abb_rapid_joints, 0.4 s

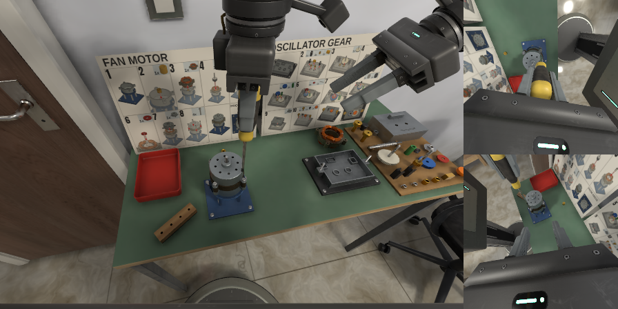R joints 130 59 -99 120 -49 44 91, 425 -196 316, 0 71 -71, 100 -1 0, 46. L joints 157 -3 -118 104 -36 57 -69, 371 -26 313, 0 0 -100, -99 15 0, 29. Torso joints 617. Base. Head 0 50. Camera 127 -1 508, 64 0 -77, 0 -100 0
T_ROB_R: MoveAbsJ [129.7,59.0,-98.8,119.9,-49.0,44.0,90.8], vmax, fine, tool0;
T_ROB_R: g_MoveTo 45.8;
T_ROB_L: MoveAbsJ [156.8,-3.4,-117.8,104.1,-35.7,56.7,-68.9], vmax, fine, tool0;
T_ROB_L: g_MoveTo 28.9;
Set_torso [617.0];
Set_base [0.0,0.0,0.0];
Set_head [-0.1,50.0];

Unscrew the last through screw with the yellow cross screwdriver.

T_ROB_R: MoveAbsJ [129.7,59.1,-98.8,120.0,-48.9,43.9,90.8], vmax, fine, tool0;
T_ROB_L: MoveAbsJ [156.4,-4.4,-118.8,105.3,-33.1,54.5,-124.3], vmax, fine, tool0;
T_ROB_L: g_MoveTo 0.4;
